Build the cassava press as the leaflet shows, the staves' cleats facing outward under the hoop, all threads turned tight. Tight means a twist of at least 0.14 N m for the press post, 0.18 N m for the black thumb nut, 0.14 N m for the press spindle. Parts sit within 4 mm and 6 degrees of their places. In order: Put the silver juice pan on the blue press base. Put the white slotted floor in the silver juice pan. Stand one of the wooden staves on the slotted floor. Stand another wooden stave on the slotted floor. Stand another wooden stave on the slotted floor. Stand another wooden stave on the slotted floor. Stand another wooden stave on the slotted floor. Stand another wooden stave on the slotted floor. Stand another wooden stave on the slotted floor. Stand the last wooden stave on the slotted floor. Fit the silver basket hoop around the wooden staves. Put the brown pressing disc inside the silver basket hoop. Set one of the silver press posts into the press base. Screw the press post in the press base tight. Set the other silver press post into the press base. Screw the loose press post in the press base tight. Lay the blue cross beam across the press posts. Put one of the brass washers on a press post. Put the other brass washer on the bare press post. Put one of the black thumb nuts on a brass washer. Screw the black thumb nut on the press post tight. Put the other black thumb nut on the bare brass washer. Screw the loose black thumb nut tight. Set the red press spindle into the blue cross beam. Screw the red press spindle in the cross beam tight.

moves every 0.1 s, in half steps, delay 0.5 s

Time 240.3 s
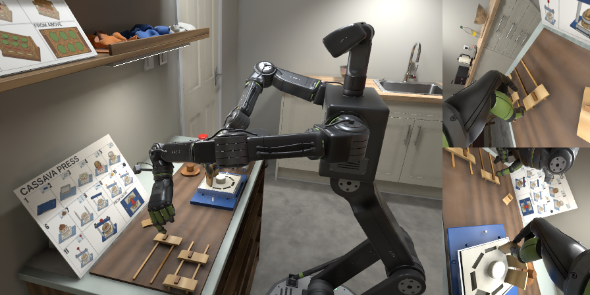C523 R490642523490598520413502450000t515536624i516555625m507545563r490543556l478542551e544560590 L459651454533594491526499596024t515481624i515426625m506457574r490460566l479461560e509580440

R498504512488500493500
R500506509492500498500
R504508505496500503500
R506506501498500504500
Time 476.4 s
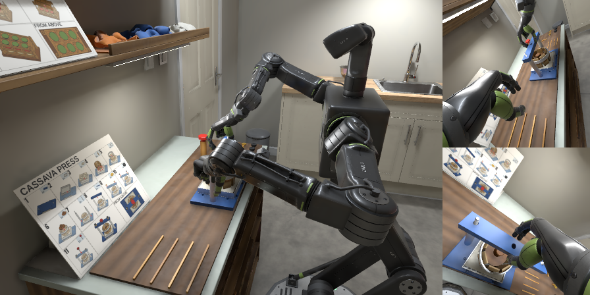C523 R499618533500600501404500527051t515514624i524580625m506580625r490542557l478541552e551550597 L495612448491597524534526410035t515478624i524428625m506428625r490460566l479461560e568583376

R504498502r500500502
Rt500498501i499504501m500495498l501500502e501494498
Rt500490501i497512501m499482489r500499501
Rt501481500i495520500m499469472r500499501l500500502
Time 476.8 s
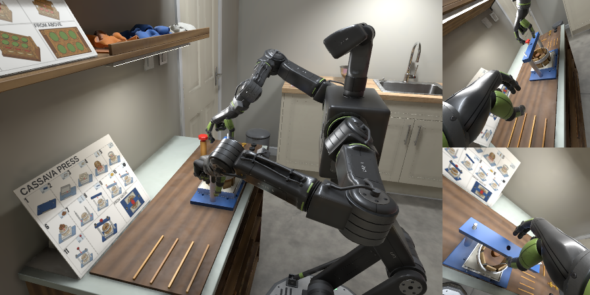C523 R499614533501600501404500527053t515513624i524581625m506581625r490541561l478539556e552549597 L495612448491597524534526410035t515478624i524428625m506428625r490460566l479461560e568583376

Rt500479498i494519498m500469458r500500502
Rt500484498i494512497m501483464
Rm501494478r500500501
hold
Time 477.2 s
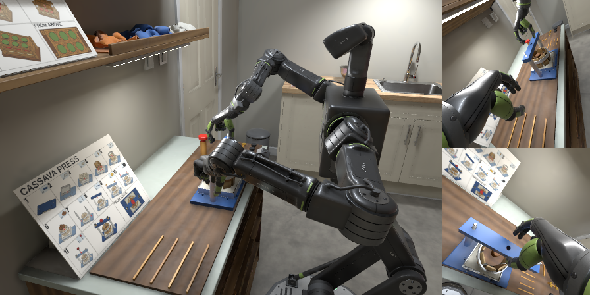C523 R499614533501600501404500527054t514512625i523583626m506578624r490541564l479539558e552548597 L495612448491597524534526410035t515478624i524428625m506428625r490460566l479461560e568583376

Ri500503499m500499496
R503496506t500505501i500494500
R508490527500496500500t501515501i500488500m500500499
R515482553498492499500t501516500i500487499
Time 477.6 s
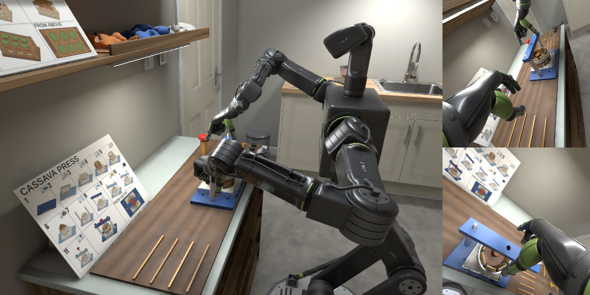C523 R499614533501600501404500527070t515489623i516603625m506544580r490541566l479539560e552548597 L495612448491597524534526410035t515478624i524428625m506428625r490460566l479461560e568583376

R523474577498488499500t500513496i500488490
R527470595500486500500t500510490i501487483e575502585
R528472601499484502500t500511484i501489485e587506584
R529476603500484500500t501510486i501491491
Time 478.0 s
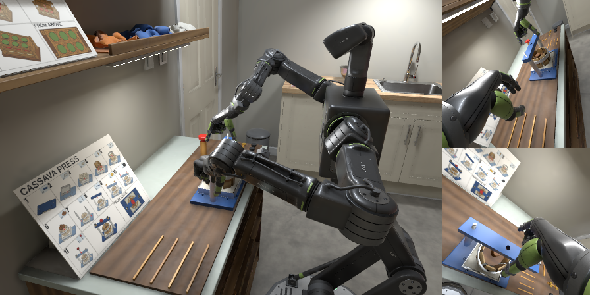C523 R499614534501600501404500526065t515491624i515599625m506543574r490540566l479539560e552548597 L495612448491597524534526410035t515478624i524428625m506428625r490460566l479461560e568583376

R529484603500484500500t500510492i500497498
R527492603500484500500t500503497i500497500
R528498605500484500500t500503499i500500501
R528498605500484500500t500502499i500496499m500500499r500500499l500500499e594538545
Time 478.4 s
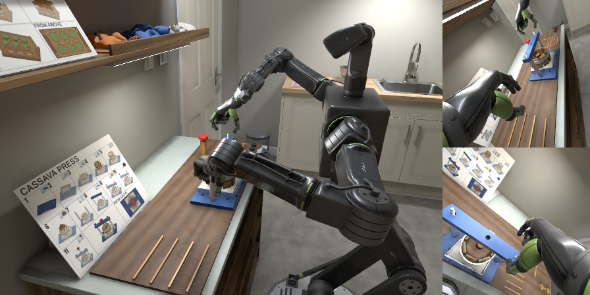C523 R503608551501600500402501518037t516509618i516579612m506543574r490540566l479539560e564549612 L495612448491597524534526410035t515478624i524428625m506428625r490460566l479461560e568583376

R530498606500484500500i500499500m500501500r500500501l501500500e591538534
R530498606500484500500t500502500i500496499m500500499r500500499l500500499e585540527
R527500607500484500500t501500500i500501500m500500501r500500501l500500501e576540519
R526502604502484501500e566536512
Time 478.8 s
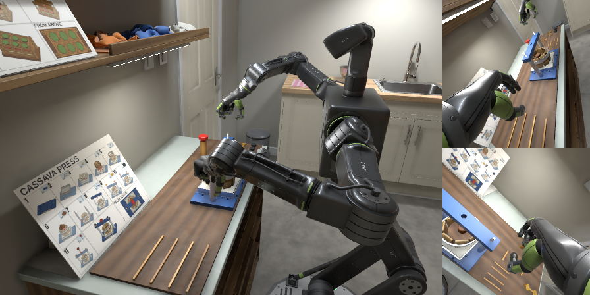C523 R509606573501600500400501505024t516519607i516574608m506543574r490540566l479539560e584555628 L495612448491597524534526410035t515478624i524428625m506428625r490460566l479461560e568583376

R526516597502484501500e557532507
R525534590500486500500
R522556579500488500500
R519574571503490499500
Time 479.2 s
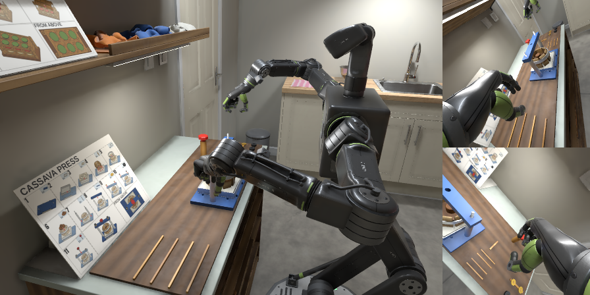C523 R515606596501600499400501494021t516522606i517571607m506544574r490540566l479539559e603564636 L495612448491597524534526410035t515478624i524428625m506428625r490460566l479461560e568583376

R516586560502492501500
R513590548500492500500
R511594540500494500500
R510598537502494501500
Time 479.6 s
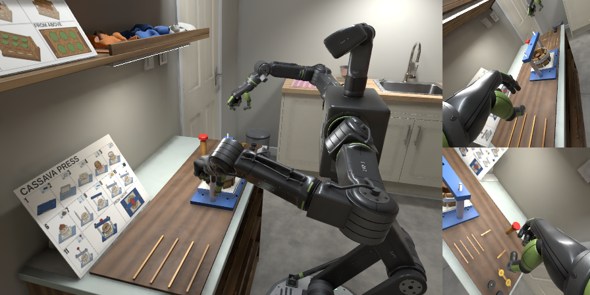C523 R520611616501600499401500483022t517521606i517573607m506544575r490540567l478539560e616571638 L495612448491597524534526410035t515478624i524428625m506428625r490460566l479461560e568583376

R510600537502494501500
R509594534
R507568526502498501500
R505542516502498501500
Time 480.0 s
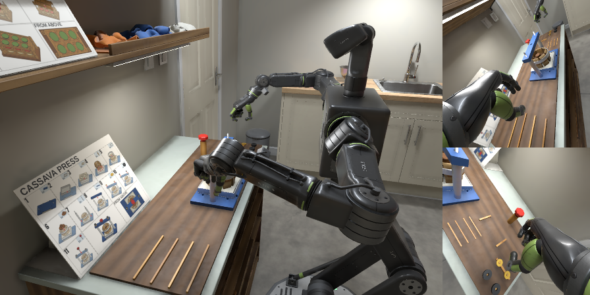C523 R523630628501600499403501476022t517521606i517573607m506544575r490540567l478539560e621577638 L495612448491597524534526410035t515478624i524428625m506428625r490460566l479461560e568583376

R503518506
R504508502
R502504501500500500500
hold
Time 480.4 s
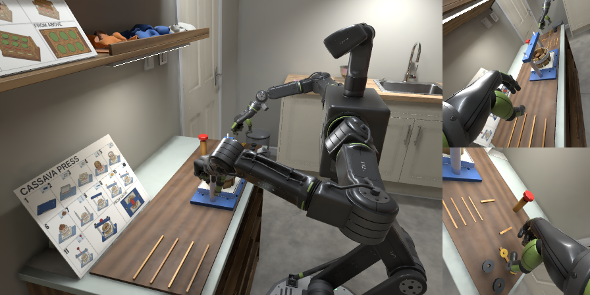C523 R525651636501600499404501473022t517521606i517573607m506544575r490540567l478539560e619579638 L495612448491597524534526410035t515478624i524428625m506428625r490460566l479461560e568583376

hold
hold
hold
R502498501
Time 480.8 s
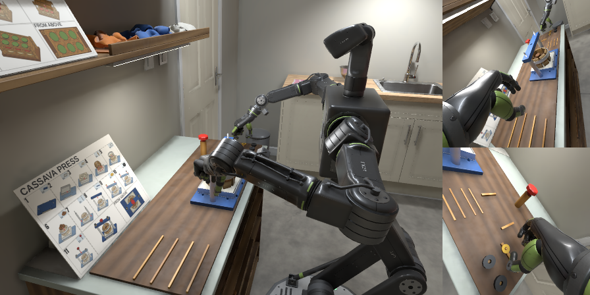C523 R525656637501600500404501472022t517521606i517573607m506544575r490540567l478539560e617581639 L495612448491597524534526410035t515478624i524428625m506428625r490460566l479461560e568583376

hold
hold
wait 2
R501498498
R500498496
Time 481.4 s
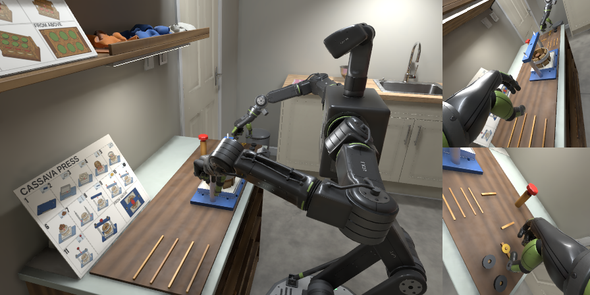C523 R525656638501600499404501472022t517521606i517573607m506544575r490540567l478539560e617581639 L495612448491597524534526410035t515478624i524428625m506428625r490460566l479461560e568583376

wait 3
R500520500
R501540498502500501500e483500502
R503548499
R500540500
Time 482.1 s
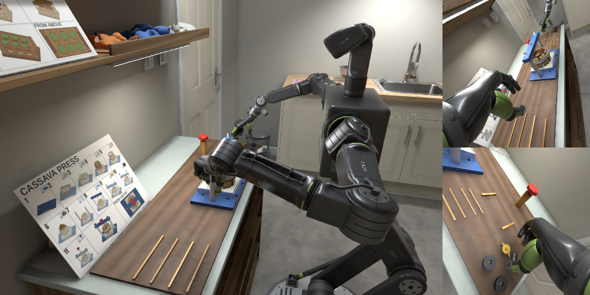C523 R525656637501600499404501472022t517521606i517573607m506544575r490540567l478539560e617581639 L495612448491597524534526410035t515478624i524428625m506428625r490460566l479461560e568583376

R503536499
R503524499t500505500i500495500
R502516501
R500508500i501495500
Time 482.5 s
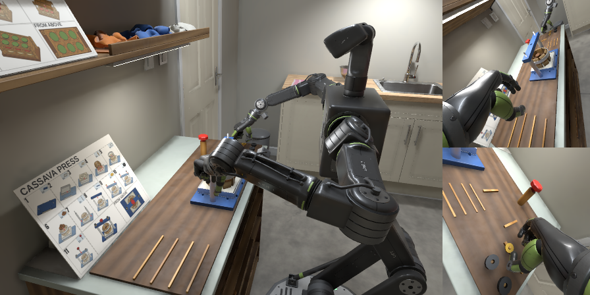C523 R525662637501600500404501472022t517521606i517573607m506544575r490540567l478539560e615581639 L495612448491597524534526410035t515478624i524428625m506428625r490460566l479461560e568583376

Ri500495500
Rt500501500i500495500
Rt500502500i500495500
Rt501503500i501495500
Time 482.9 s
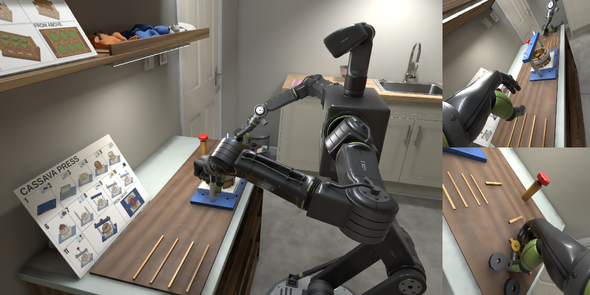C523 R525669637501600500404501472019t517523606i517570608m506544575r490540567l478539560e612582638 L495612448491597524534526410035t515478624i524428625m506428625r490460566l479461560e568583376

Rt500504500i500497500
Rt500501500i500498499m500500499r500500499l501500499
Rt500502499i501497498m500500497r500500497l501500497
hold
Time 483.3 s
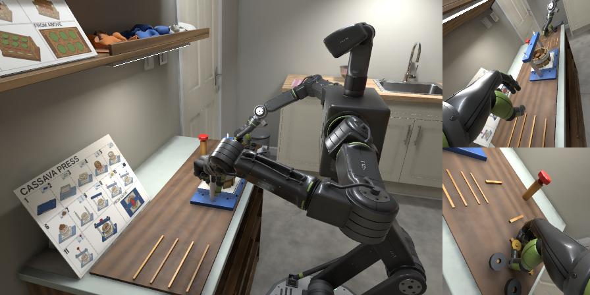C523 R525670637501600500404501472013t517526606i518565608m506543574r490540567l478539560e611583638 L495612448491597524534526410035t515478624i524428625m506428625r490460566l479461560e568583376

Rt501504498i501495498m500500497r500500497
Rm500500497r500500497l500500497
R503496499m500500497r500500497
R503476499t500503499m500500497r500500497
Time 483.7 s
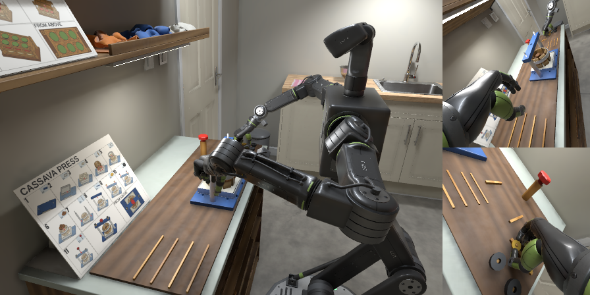C523 R525670637501600500404501472010t517528607i518563608m506543573r490540565l479539559e611583638 L495612448491597524534526410035t515478624i524428625m506428625r490460566l479461560e568583376

R501452498m500500497r500500497l500501498
R500428496
R498414490t499502499m500500497r500501498l500501498
R495406479
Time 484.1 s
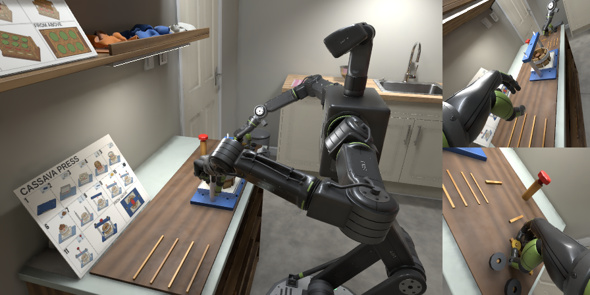C523 R525670637501600500404501472009t518529606i518563608m506544570r490540562l479539556e611583638 L495612448491597524534526410035t515478624i524428625m506428625r490460566l479461560e568583376

R493404467
R490404454m500501499r500501499l500501499
R489406447
R487408439
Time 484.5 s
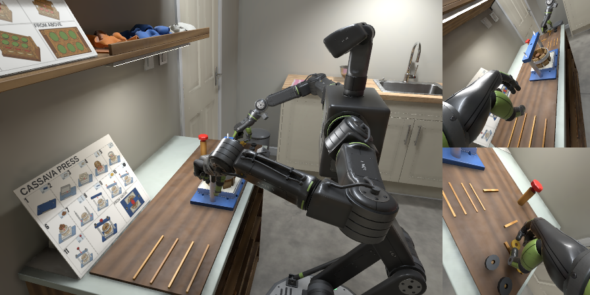C523 R525659637500600500404501472009t518529606i518563608m506544566r490540559l479540554e615581639 L495612448491597524534526410035t515478624i524428625m506428625r490460566l479461560e568583376

R485414433e483476498
R482424423e473472499
R479438415e462472498
R477456406e456470497
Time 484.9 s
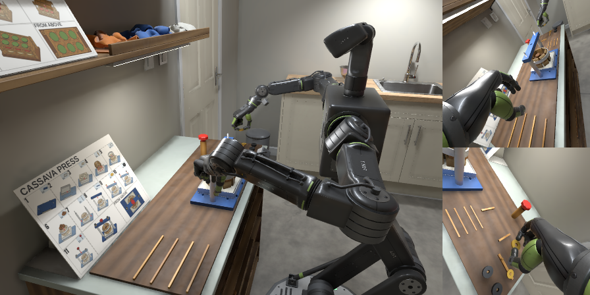C523 R523638629500600501404501472009t518529607i518563608m506544564r490541558l478541552e620578638 L495612448491597524534526410035t515478624i524428625m506428625r490460566l479461560e568583376

R476468399
R475484397
R473494393
R474498391
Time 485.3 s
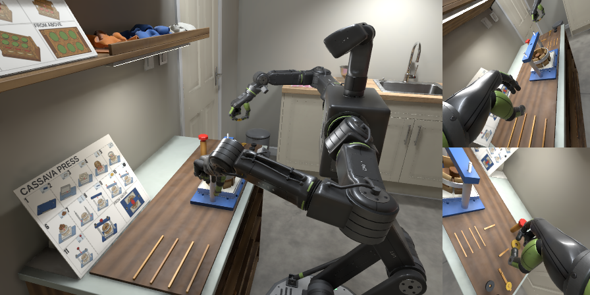C523 R519621614500600501404501472009t518529607i518563608m506545564r490541557l478542552e617574638 L495612448491597524534526410035t515478624i524428625m506428625r490460566l479461560e568583376

R475496392e419466473
R475492392e417462465
R476486395e416464458
R476480395e419464453
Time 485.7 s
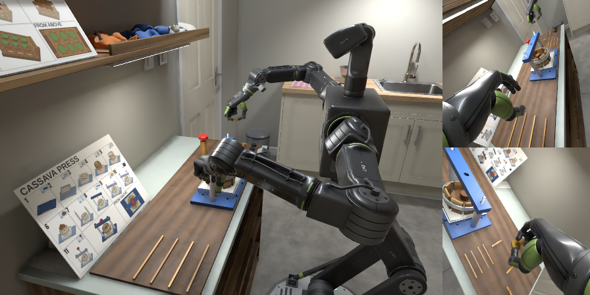C523 R513616590501600501404501472009t518529607i518563608m506545564r490541557l478542552e601566636 L495612448491597524534526410035t515478624i524428625m506428625r490460566l479461560e568583376

R477472398e422464446
R477464402e427462437
R477456402e435460434
R478452405e441462428
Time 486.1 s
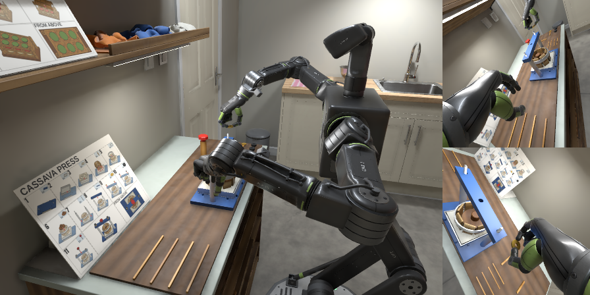C523 R508615569501600501404501472009t518529607i518563608m506545564r490541557l478542552e587560631 L495612448491597524534526410035t515478624i524428625m506428625r490460566l479461560e568583376

R478450405e445464424
R479450407e451466422
R480450406e455468418
R480456408e461474416
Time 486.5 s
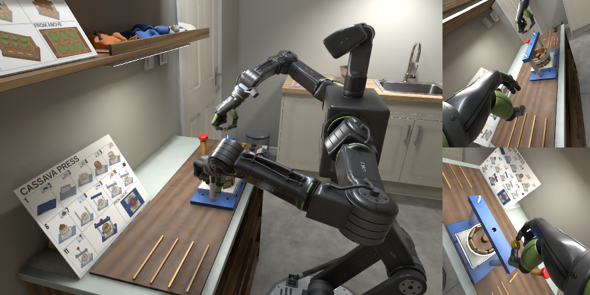C523 R502609547501600501404501473009t518529607i518563608m506545564r490541557l478542552e570552619 L495612448491597524534526410035t515478624i524428625m506428625r490460566l479461560e568583376

R481462416e466482419
R485486433e473492436
R492516460
R498544483
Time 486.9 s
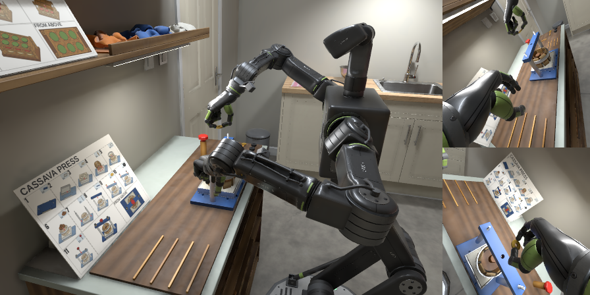C523 R497599526501600501404501473009t518529607i518563608m506545564r490541557l478542552e558544603 L495612448491597524534526410035t515478624i524428625m506428625r490460566l479461560e568583376

R499562497
R501570503
R504568502
R504554502e489520494
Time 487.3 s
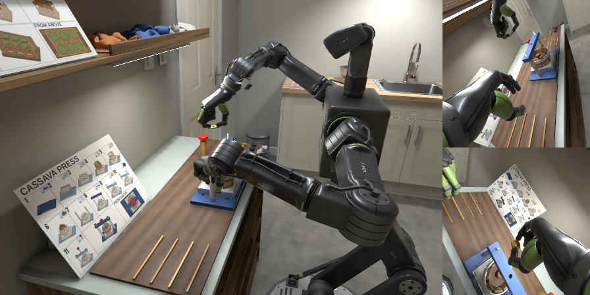C523 R493594509501600501404501473009t518529607i518563608m506545564r490541557l478542552e551540587 L495612447491597524534526410035t515478624i524428625m506428625r490460566l479461560e568583376

R504538502
R502520501
R504510502
R504504502
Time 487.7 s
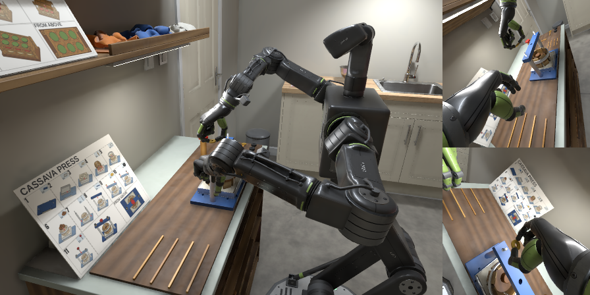C523 R492608508501600501404501473009t518529607i518563608m506545564r490541557l478542552e547545585 L495612448491597524534526410035t515478624i524428625m506428625r490460566l479461560e568583376

hold
R502500501
hold
hold
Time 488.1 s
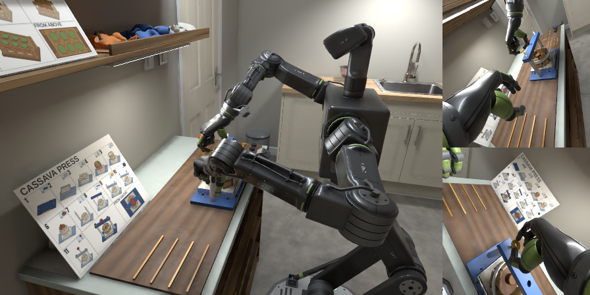C523 R492615508500600501404500473009t518529607i518563608m506545564r490541557l478542552e546549585 L495612448491597524534526410035t515478624i524428625m506428625r490460566l479461560e568583376

R504498502
hold
hold
hold
hold
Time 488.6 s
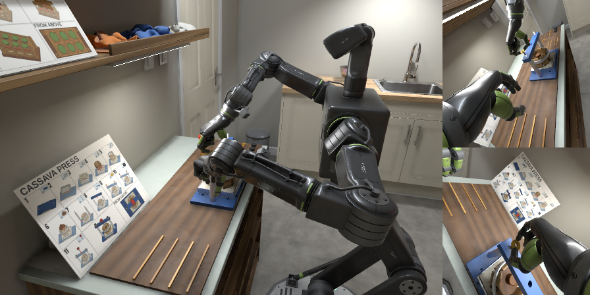C523 R492616508500600501404500473009t518529607i518563608m506545564r490541557l478542552e546549585 L495612448491597524534526410035t515478624i524428625m506428625r490460566l479461560e568583376

R503498504
R504498505
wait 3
R504498502499500506500
R504500502501500512500
R504500505500500513500
R505500503500500513500
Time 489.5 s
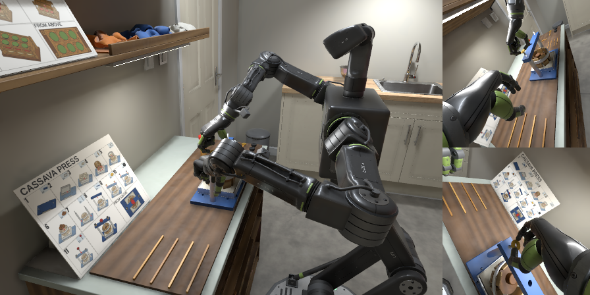C523 R492616508500600501404500473009t518529607i518563608m506545564r490541557l478542552e546549585 L495612448491597524534526410035t515478624i524428625m506428625r490460566l479461560e568583376

R504500502499500511500
R504498502500500509500
hold
hold
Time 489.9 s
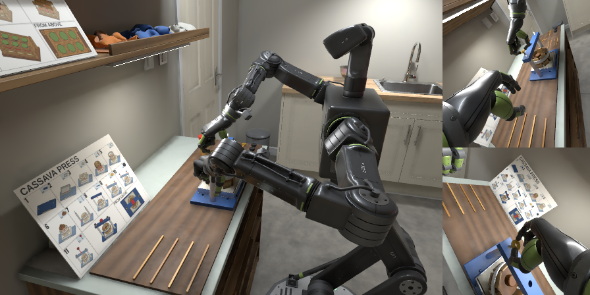C523 R492616508495600501404495472009t518529607i518563608m506545564r490541557l478542552e546549585 L495612448491597524534526410035t515478624i524428625m506428625r490460566l479461560e568583376

hold
hold
hold
hold
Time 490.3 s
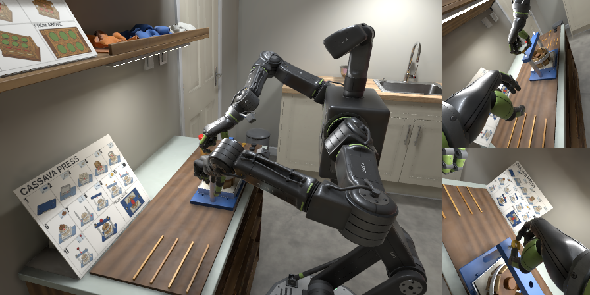C523 R492617509488599500405488473009t518529607i518563608m506545564r490541557l478542552e546549586 L495612448491597524534526410035t515478624i524428625m506428625r490460566l479461560e568583376

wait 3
R502500501499500502500
R502502501
R502502501
R502502501
R502502501
R502504501
R502504501
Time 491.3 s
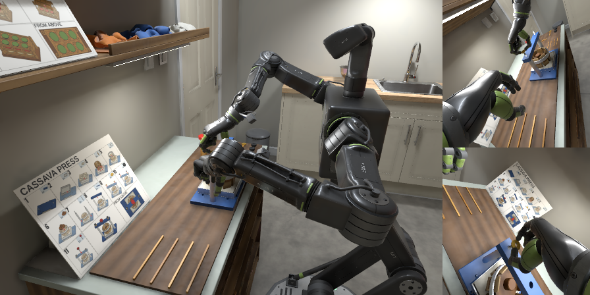C523 R492617509487599500405487473009t518529607i518563608m506545564r490541557l478542552e546549586 L495612448491597524534526410035t515478624i524428625m506428625r490460566l479461560e568583376

R504504502
R504504502
R504504502
hold
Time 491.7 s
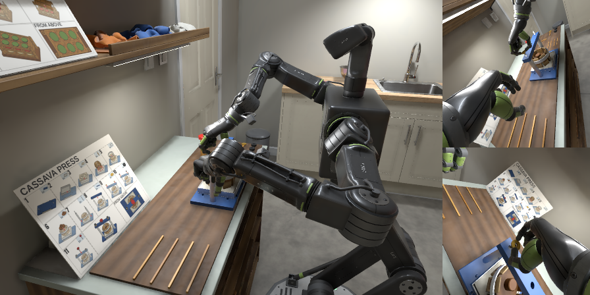C523 R492618508487599500405487473009t518529607i518563608m506545564r490541557l478542552e546550586 L495612448491597524534526410035t515478624i524428625m506428625r490460566l479461560e568583376

R502500501
hold
hold
hold
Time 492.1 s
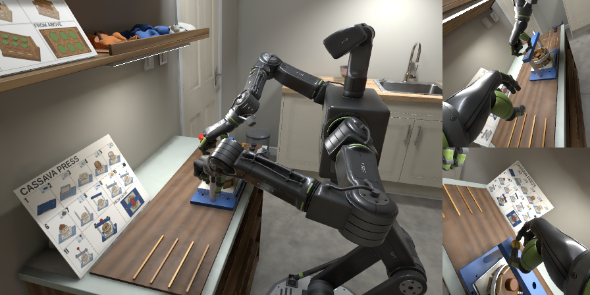C523 R492619508487599500405487473009t518529607i518563608m506545564r490541557l478542552e546551586 L495612448491597524534526410035t515478624i524428625m506428625r490460566l479461560e568583376

R504510502e497500496
R504520502t498502498i501494497r499501500
R504518502
R504510502
R502502501
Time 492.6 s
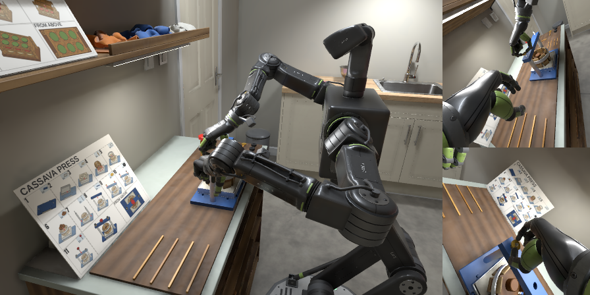C523 R492620508487599500405487473009t518529607i518563608m506545564r490541557l478542552e545551586 L495612448491597524534526410035t515478624i524428625m506428625r490460566l479461560e568583376

hold
hold
hold
Rt500501500i501497499
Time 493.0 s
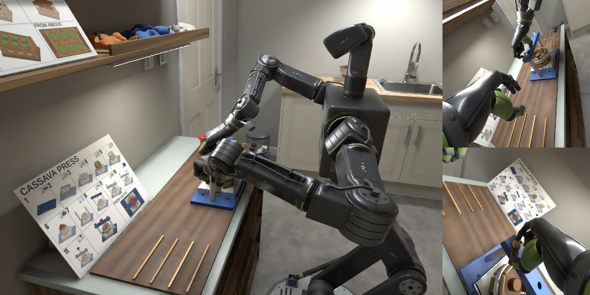C523 R492623508487599500405487473009t517530606i518563608m506545564r490542557l478542552e544553586 L495612448491597524534526410035t515478624i524428625m506428625r490460566l479461560e568583376

Rt500500501i500499500
Rt500498500i500502500
R504496502t499495501i499504500
R504482502t499489500i499511499m500499503r500500502l500500502
R504464505t500497500i499502499m500499505l501498502
